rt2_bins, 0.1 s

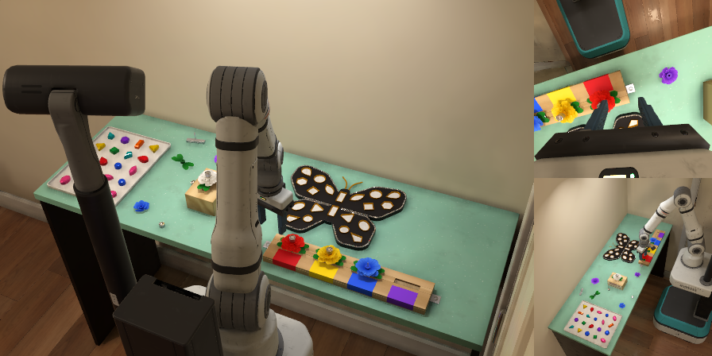R 407 102 93, 0 -1 -100, 21 98 -1, 53. Base. Camera -612 -449 1267, 66 36 -66, 44 -90 -5

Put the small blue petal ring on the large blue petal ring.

0 128 147 127 128 128 131 131 128 128 128
